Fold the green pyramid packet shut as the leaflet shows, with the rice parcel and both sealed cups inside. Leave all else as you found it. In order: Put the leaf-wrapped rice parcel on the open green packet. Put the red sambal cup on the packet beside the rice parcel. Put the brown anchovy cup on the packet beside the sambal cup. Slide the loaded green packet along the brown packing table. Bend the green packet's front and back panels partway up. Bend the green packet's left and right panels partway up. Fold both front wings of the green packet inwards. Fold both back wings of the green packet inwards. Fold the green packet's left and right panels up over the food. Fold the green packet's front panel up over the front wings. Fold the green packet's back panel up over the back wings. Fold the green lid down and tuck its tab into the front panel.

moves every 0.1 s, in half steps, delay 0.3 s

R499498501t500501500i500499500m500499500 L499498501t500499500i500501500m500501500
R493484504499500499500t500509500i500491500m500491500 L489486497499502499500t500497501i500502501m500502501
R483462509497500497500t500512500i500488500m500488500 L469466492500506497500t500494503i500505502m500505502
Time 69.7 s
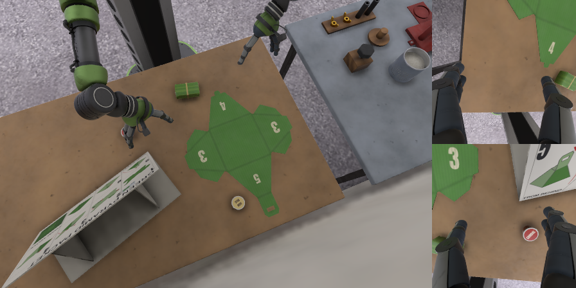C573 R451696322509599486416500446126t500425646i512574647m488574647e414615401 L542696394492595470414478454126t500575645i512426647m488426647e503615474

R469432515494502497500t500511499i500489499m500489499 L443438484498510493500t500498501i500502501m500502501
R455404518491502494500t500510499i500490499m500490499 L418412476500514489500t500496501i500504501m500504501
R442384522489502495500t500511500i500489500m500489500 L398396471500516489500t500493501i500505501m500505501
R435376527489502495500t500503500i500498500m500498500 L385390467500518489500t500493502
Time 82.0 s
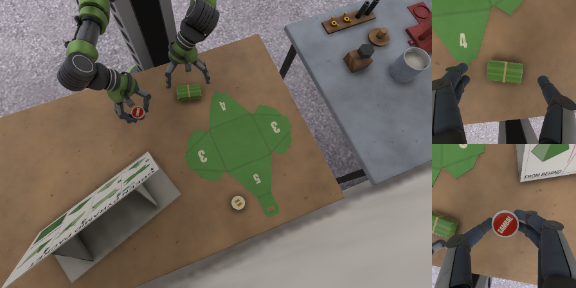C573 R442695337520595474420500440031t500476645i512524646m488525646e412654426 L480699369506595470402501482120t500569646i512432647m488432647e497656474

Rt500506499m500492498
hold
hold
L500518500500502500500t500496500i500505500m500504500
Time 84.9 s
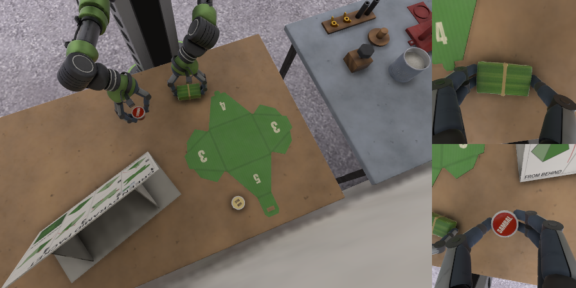C573 R442695337520595474420500440032t500475645i512524646m488524646e412654427 L480714368505595470401500484084t500551645i512450646m488450647e497656474

R611442560500480500500 L582416432500482500500
R624446567500478500500 L602428418500480500500
R631454571500476497500 L610442409500478500500
R636462572500476497500 L614456405500478500500
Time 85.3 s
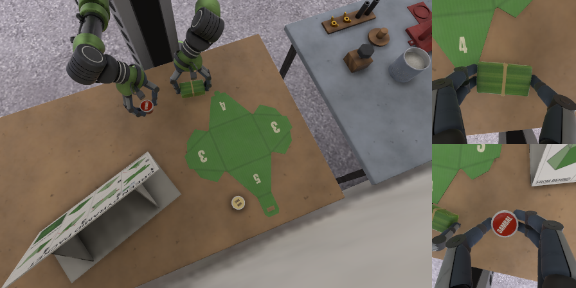C573 R452689342521595475424500435032t500475645i512524646m488524646e410654427 L485702364506595471402500479084t500551645i512450646m488450647e497656472

R639474575500474497500 L617468402500478497500
R640486577500476497500 L618480400500478497500
R627496570501478499500 L609490410499480499500
R601502556501482499500 L588496429499484499500
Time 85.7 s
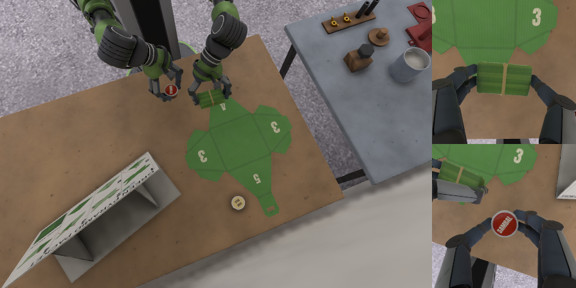C573 R472682353523595478433499426032t500475645i512524646m488524646e404655423 L503694350509596472405499468084t500551645i512450646m488450647e500654457

R569504538501488499500 L559498454
R536502523 L529498475
R516500512500496497500
hold
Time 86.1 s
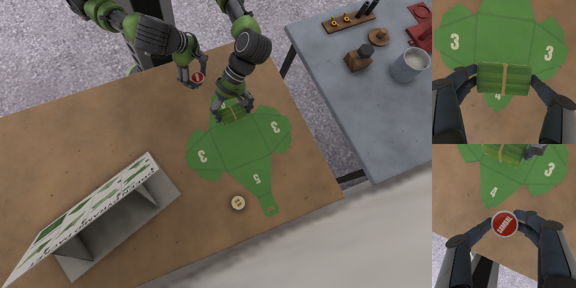C573 R492682363526595481441499419032t500475645i512524646m488524646e405656415 L519692335512595473409500458084t500551645i512450646m488450647e506648443

hold
hold
hold
R499498501
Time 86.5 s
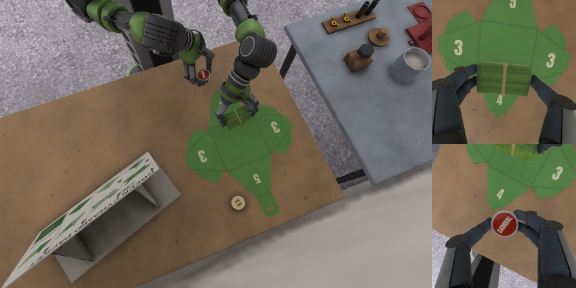C573 R495682365527594481443500418032t500475645i512524646m488524646e406656413 L522692333513595473410500457084t500551645i512450646m488450647e508647439

B504500499
B514501495
L501498501 B528502489
B538502485
B539502485
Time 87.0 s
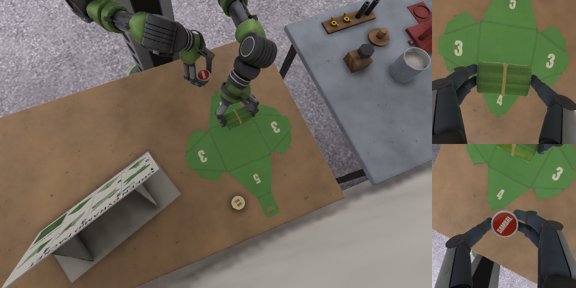C573 R495681363528594481443500418032t500475645i512524646m488524646e408656412 L522692332513595472409500458084t500551645i512450646m488450647e509647437

B531502489
B517501494
hold
hold
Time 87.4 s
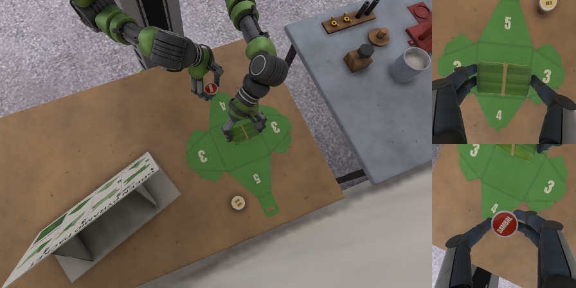C573 R503683349526595481440500420032t500475645i512524646m488524646e416656402 L529693316511595473408500461084t500551645i512450646m488450647e519646424

hold
hold
hold
hold
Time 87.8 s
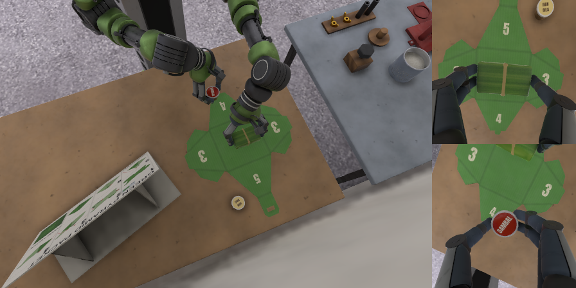C573 R502681350527594480440500420032t500475645i512524646m488524646e416656402 L527691317512595472408500462084t500551645i512450646m488450647e519647423

hold
hold
hold
hold
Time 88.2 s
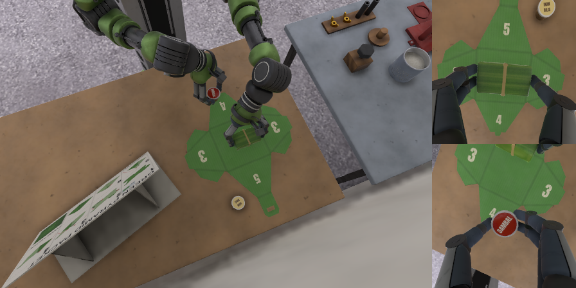C573 R503682348526594480440500420032t500475645i512524646m488524646e417656402 L529693316512595472408500462084t500551645i512450646m488450647e519647423

hold
hold
L501520498
L501540498
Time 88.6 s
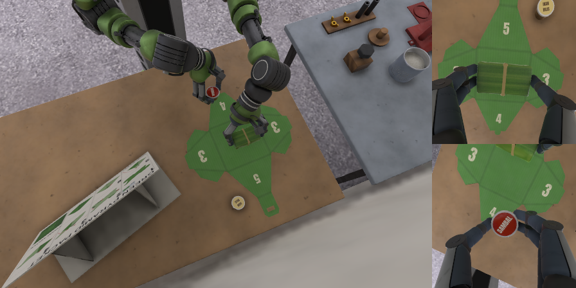C573 R502682349526594480440500420032t500475645i512524646m488524646e417656402 L528692316512595472408500462084t500551645i512450646m488450647e519647423

L502566494
L504580493
L505582491
L504576493
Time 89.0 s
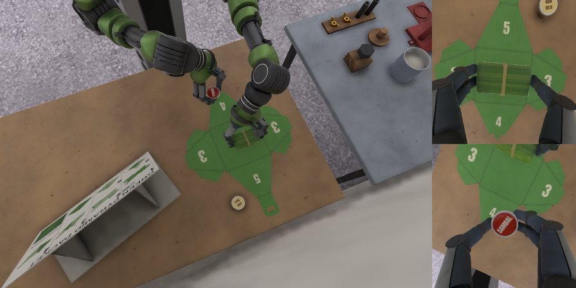C573 R503682349526594480440500420032t500475645i512524646m488524646e417656402 L528696316512595472408500462084t500551645i512450646m488450647e519646423

L502560494
L501548496
L500532497
L501520498
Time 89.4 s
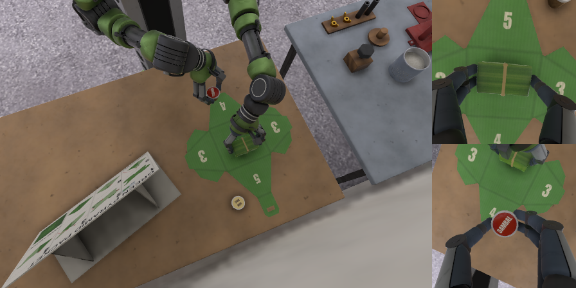C573 R503682349526594480440500420032t500475645i512524646m488524646e417656402 L529710314512595472408500462084t500551645i512450646m488450647e520645420

L500510500
hold
hold
hold
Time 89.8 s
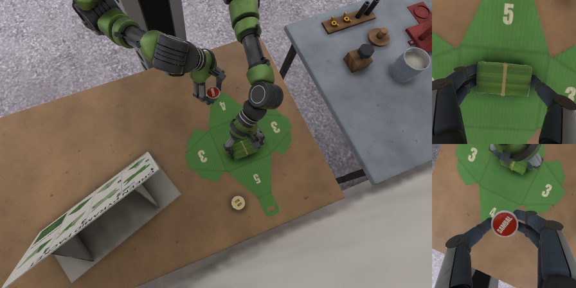C573 R502682349526594480440500420032t500475645i512524646m488524646e417656402 L529715313512595472408500462084t500551645i512450646m488450647e520644419

L500494503t500493500i500506500m500506500
L500486503t500498500i500502500m500502500
L502464507t500501500i500499500m500499500
R503500500 L508438512t500502500i500498500m500498500
R523510489 L535416520502500501500t500503500i500497500m500497500
R551524473 L567404530t500504500i500496500m500496500
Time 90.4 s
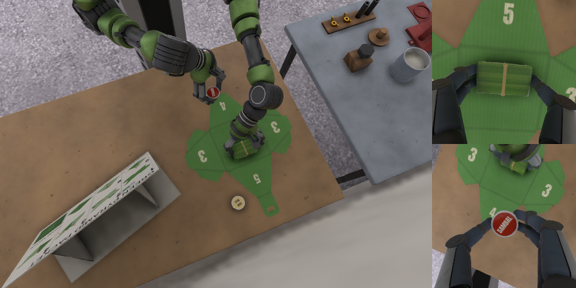C573 R502682349526594480440500420032t500475645i512524646m488524646e417656402 L529714313512595472408500462085t500552645i512449646m488450646e520644419

R583548453 L603414534504500501500t500509500i500492500m500492500
R607572439 L629434538504500501500t500507500
R608590438 L644454539504500501500
R596600445 L649470540504500501500t500501500
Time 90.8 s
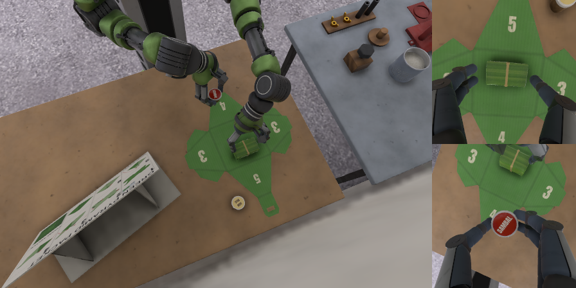C573 R505683347526594480440500420032t500475645i512524646m488524646e419656400 L534703316511595472408500462091t500555645i512447646m488447647e521646421

R570600460 L650484541
R548596473t500508498i500495499 L646496543504500501500
R527582484 L627504537
R516566490 L600508529
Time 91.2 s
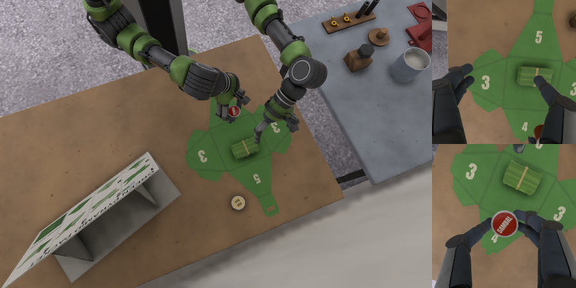C573 R523698337526595480440500420032t500475645i512524646m488524646e433655388 L558694322510596474408500462105t500561645i512440646m488440647e532643421

R508548494 L562506517
R504532495 L532502509
hold
R499508502
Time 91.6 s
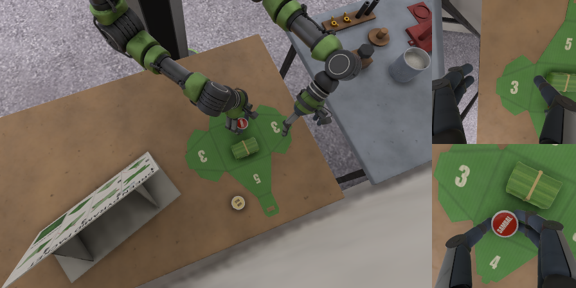C573 R528710334526594480440500420031t500476645i512524646m488524646e436655386 L576695327509597476408499462105t500561645i512440646m488440647e539640420

hold
hold
R499498502
hold
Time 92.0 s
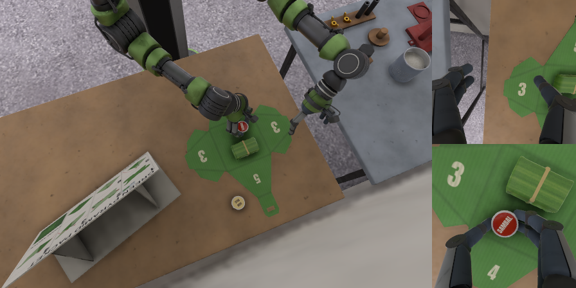C573 R529715333526594480440500420031t500476645i512524646m488524646e436655385 L580695328510597476408500462105t500561645i512440646m488440647e541639419

hold
hold
R497498500 L497498500
hold
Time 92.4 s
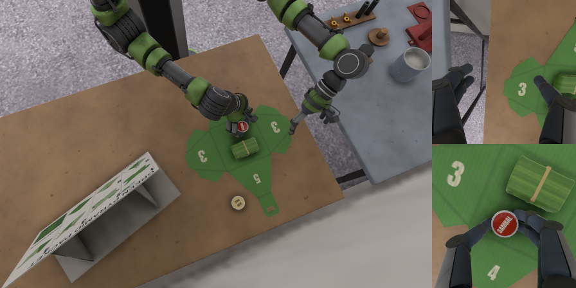C573 R529715333526594480440500420031t500476645i512524646m488524646e436655385 L580695328510597476408500462105t500561645i512440646m488440647e541639419

hold
R497498500500494500500t500504499i500498499m500497499
R499498502500488500500t500499500i500499500m500499500
R500496500t500498500i500501500m500501500
R499496502t500497500i500503500m500503500
R499494502t500497500i500504500m500504500
R497486500t500492500i500508500m500508500
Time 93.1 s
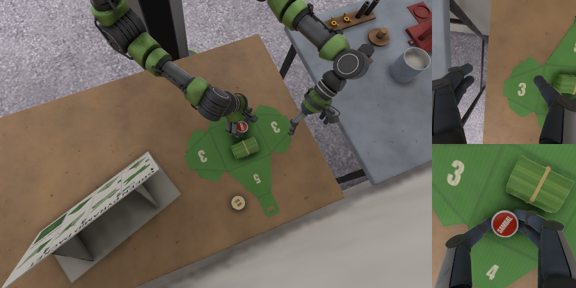C573 R529715333527594481442500419033t500475645i512524646m488525646e437655385 L580695328510597476408500462105t500561645i512440646m488440647e541639419

R494462500t500485500i500515500m500515500
R489436491500502500500t500479500i500521500m500521500
R487412460500516500500
R483402422498532499500
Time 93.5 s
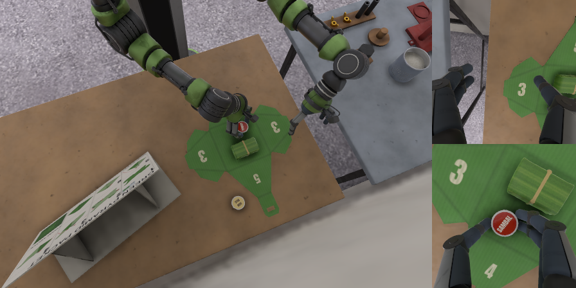C573 R529714333527594482444500417042t500470646i512529646m488529646e437654384 L580695328510597476408500462105t500561645i512440646m488440647e541639419

R484410382498544499500
R485428356497548497500
R487448339497550497500 L499498502
R485464332496550499500
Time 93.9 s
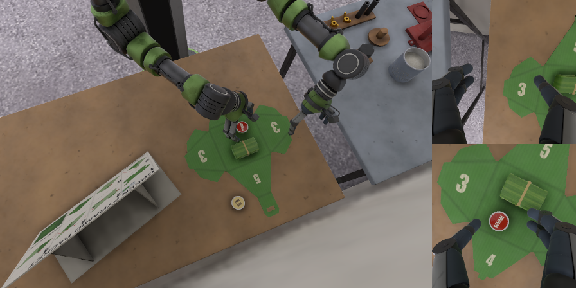C573 R527702328526594480439500421081t500450646i512548647m488548647e437654383 L580695328510597476408500462105t500561645i512440646m488440647e541639419

R484478330496548499500
R485492332496548499500
R486512349496544499500
R489528373496540499500
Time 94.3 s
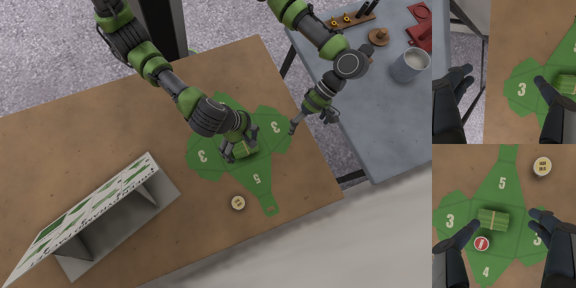C573 R525692300520594472418500443083t500449646i512549646m488550646e444650370 L580695328510597476408500462105t500561645i512440646m488440647e541639419

R493538408496530499500
R498538442
R498530469
R499520486
